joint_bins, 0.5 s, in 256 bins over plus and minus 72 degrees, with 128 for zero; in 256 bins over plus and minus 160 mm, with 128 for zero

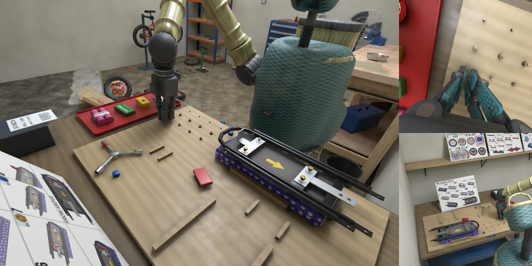R joints 153 24 30 115 -40 -58 40, 636 -146 40, 0 0 -100, -7 100 0, 9. Torso joints 404. Camera 978 428 415, -55 -62 -56, -77 64 5

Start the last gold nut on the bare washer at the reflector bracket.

130 128 132 126 130 123 128 17 128
